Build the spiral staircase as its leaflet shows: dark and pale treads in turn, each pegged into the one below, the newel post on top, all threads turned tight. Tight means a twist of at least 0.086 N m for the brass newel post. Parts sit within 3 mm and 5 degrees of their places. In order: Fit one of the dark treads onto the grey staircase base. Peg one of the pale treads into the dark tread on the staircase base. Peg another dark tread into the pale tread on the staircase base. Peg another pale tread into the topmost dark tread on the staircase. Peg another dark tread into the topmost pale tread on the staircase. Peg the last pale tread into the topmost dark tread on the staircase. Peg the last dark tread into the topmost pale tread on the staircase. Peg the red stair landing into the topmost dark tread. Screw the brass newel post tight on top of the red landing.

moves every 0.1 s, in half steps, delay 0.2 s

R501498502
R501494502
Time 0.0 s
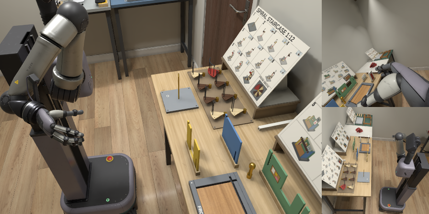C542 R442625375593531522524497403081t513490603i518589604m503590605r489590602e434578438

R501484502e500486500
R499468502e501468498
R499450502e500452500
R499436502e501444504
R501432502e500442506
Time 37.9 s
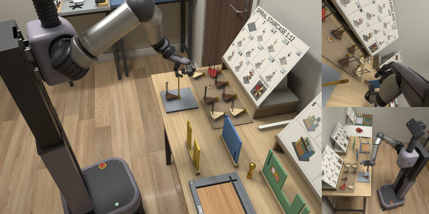C542 R523670482513592464596480483012t514522590i515557592m505536562r492534555e482578451

R602556427493476504500
R591558436493480502500
R572552449493484502500
R548536467496490501500
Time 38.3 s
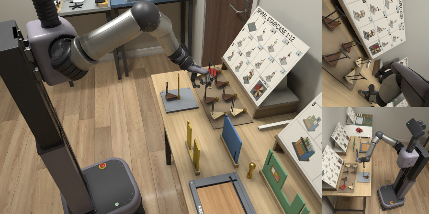C542 R540676470515591462598483497012t514522590i515557592m505536562r492534555e486583443

R524520482498494499500
hold
hold
hold
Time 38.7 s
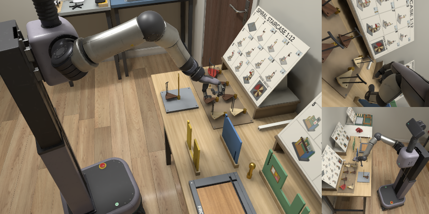C542 R550683463517590460599484505012t514522590i515557592m505536562r492534555e489589440

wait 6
R499498504
hold
hold
hold
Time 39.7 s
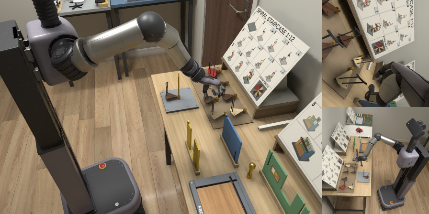C542 R550683463517590460598484506012t514522590i515557592m505536562r492534555e489589440

hold
R496506501
R496514501
R496528499
R498534499
R498536499
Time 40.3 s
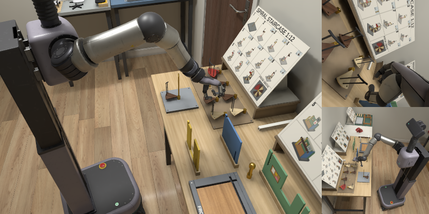C542 R550684463517590460599484506012t514522590i515557592m505536562r492534555e490590441

R498532501
R496520501
R496510501
hold
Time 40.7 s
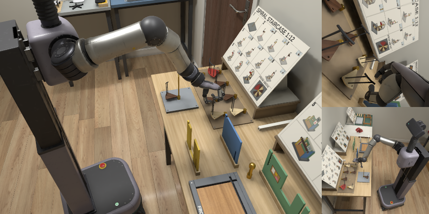C542 R550690463517590460599484506012t514522590i515557592m505536562r492534555e491594442

hold
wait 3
Rt500505500i500495500
hold
R498498499i500495500
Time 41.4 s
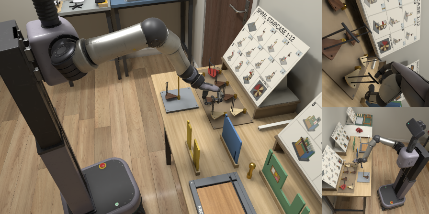C542 R550691463517590460598484506012t514522590i515557592m505536562r492534555e491595443

Ri501495500
Ri501495500
Rt500501500i501495500
Rt500502500i500495500
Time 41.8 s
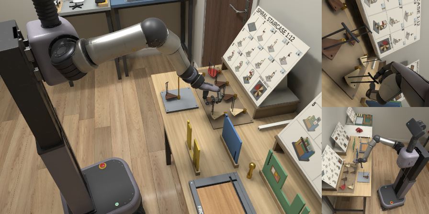C542 R550691463517590460598484506004t514527591i515551592m505536562r492534555e491595442

Rt500503500i500495499
Rt500504500i500496499
Rt500504500
Rt500500499i500499500
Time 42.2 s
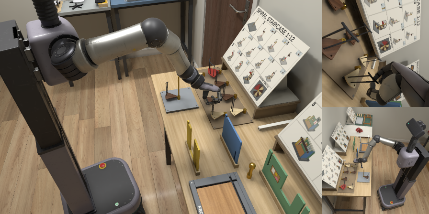C542 R550691463517590460598484506000t514529591i516545592m505536562r492534555e491595442

Rt501502498i501497498m500500499r500500499
Rt501504497i501495497m500500497r500500497
hold
Rm500500497r500500498
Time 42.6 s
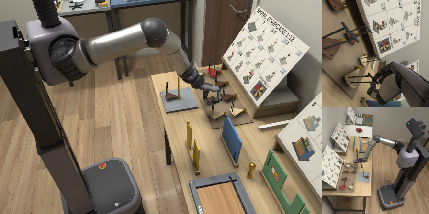C542 R550691463517590460598484506000t514531590i516544592m505536562r492534555e491595442

Rm500500497r500500498
R498494501r500500498
R498486501i501496498m500500497r500500498
R498476501
R498466501m500500497r500500498
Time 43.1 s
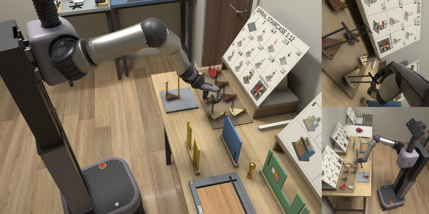C542 R550691463517590460599484506000t515531590i516543591m505536557r492534551e491595442

R498458501
R498454501e493472483
R498462501m500501499r500501498
R498476501
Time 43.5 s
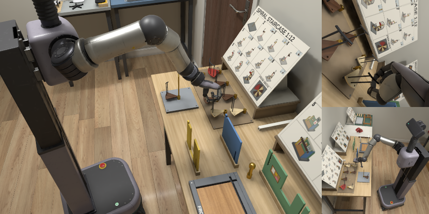C542 R550687463517590460598484506000t515531590i517543591m505536554r492534549e490592442

hold
hold
R498496501
hold
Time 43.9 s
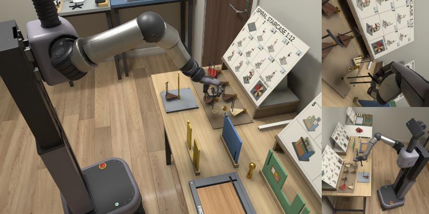C542 R550683463517590460599484506000t515531590i517543591m505537553r492535547e489589440

hold
hold
R498486501
R498472501
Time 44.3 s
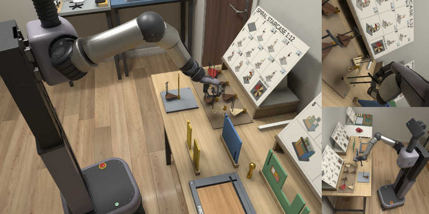C542 R550682463517590460599484506000t515531590i517543591m505537553r492535547e489589439

R498446501
R495422503
R488400507500498500500
R478386512500494500500
